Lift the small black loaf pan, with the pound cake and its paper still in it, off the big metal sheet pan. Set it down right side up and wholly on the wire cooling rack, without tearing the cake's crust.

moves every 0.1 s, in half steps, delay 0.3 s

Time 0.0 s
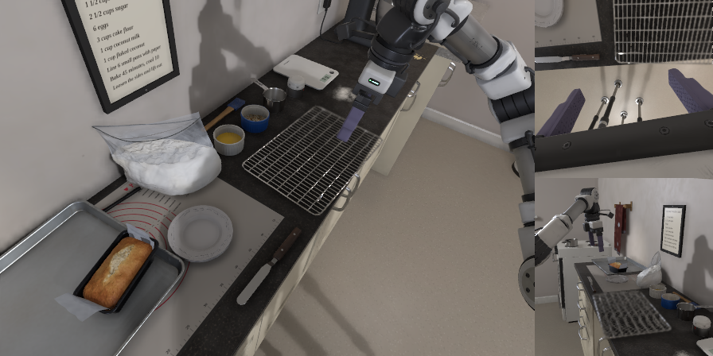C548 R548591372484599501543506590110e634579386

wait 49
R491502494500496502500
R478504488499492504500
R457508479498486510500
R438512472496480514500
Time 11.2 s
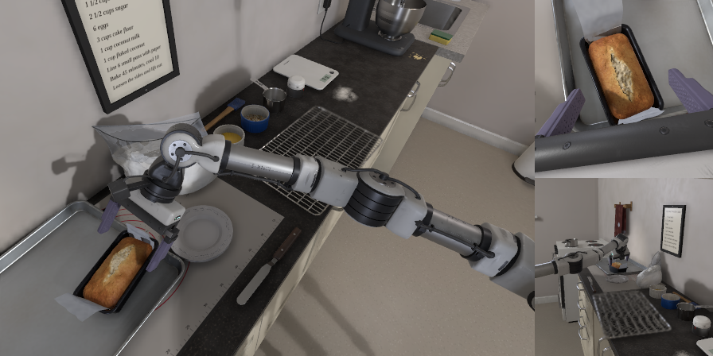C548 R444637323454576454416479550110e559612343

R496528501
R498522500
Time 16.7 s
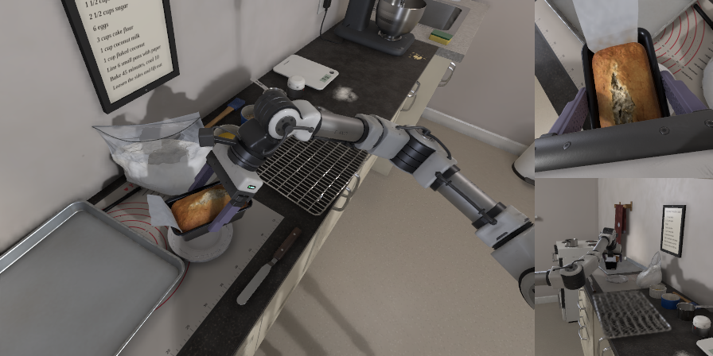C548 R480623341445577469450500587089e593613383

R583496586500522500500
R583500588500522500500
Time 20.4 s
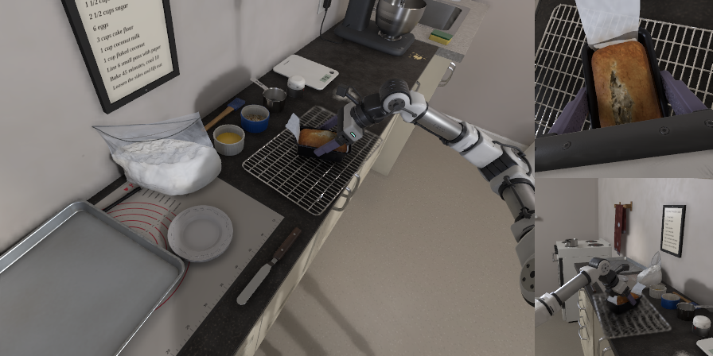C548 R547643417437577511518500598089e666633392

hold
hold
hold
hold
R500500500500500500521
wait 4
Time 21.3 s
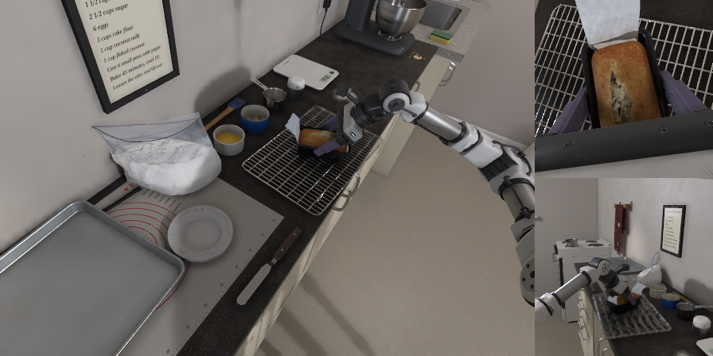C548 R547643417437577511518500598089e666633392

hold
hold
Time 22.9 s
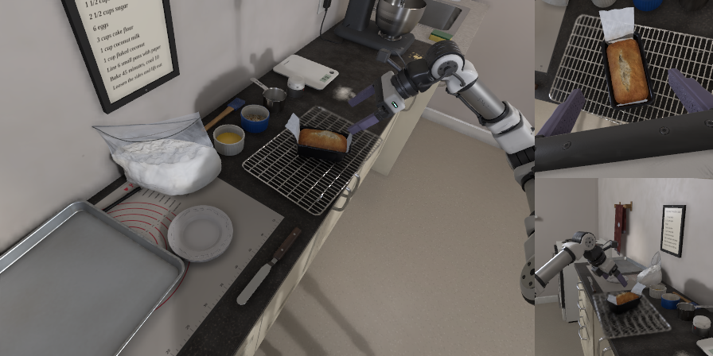C548 R564617414437577511518500598110e675620390

R500500500
hold
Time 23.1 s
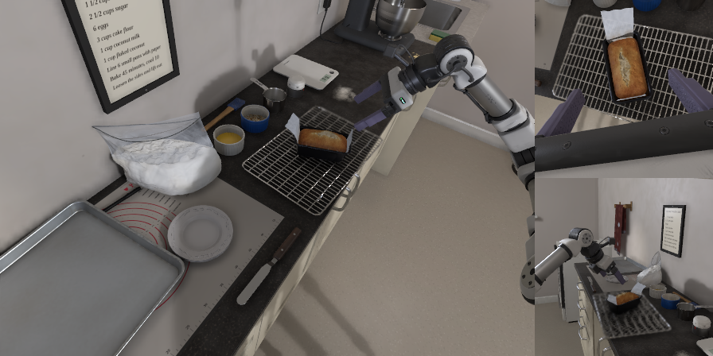C548 R566614414438577511518500598110e677619389

hold
hold
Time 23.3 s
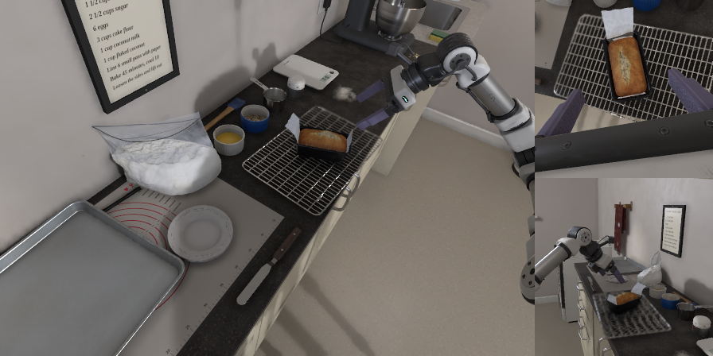C548 R567613413438577511518500598110e677618389

hold
hold
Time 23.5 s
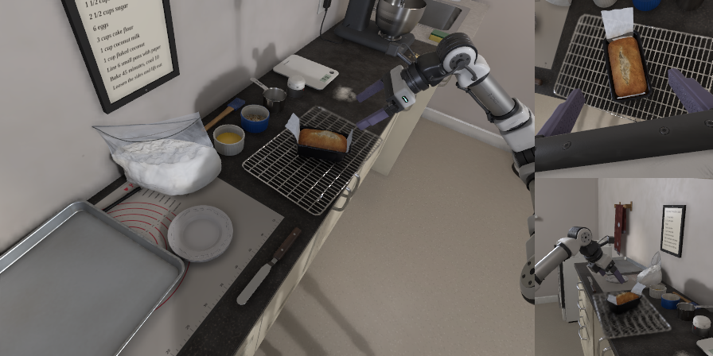C548 R567613414438577511518500598110e677618389

hold
hold
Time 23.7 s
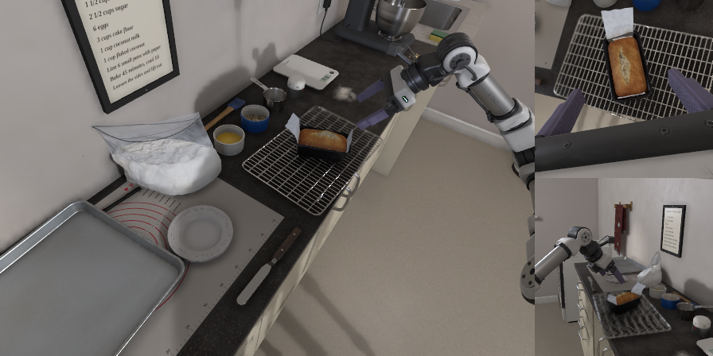C548 R567613413438577511518500598110e677618389

hold
hold
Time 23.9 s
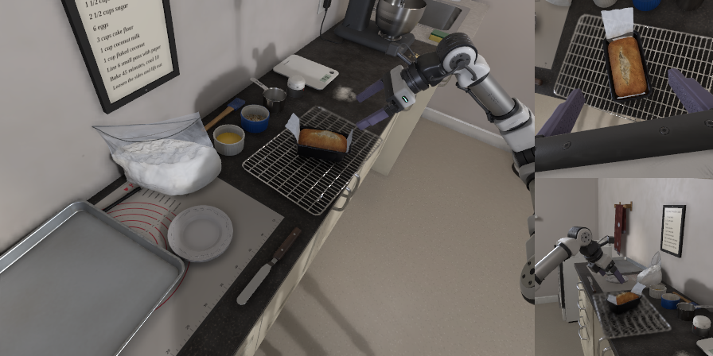C548 R567613414438577511518500598110e677618389

done
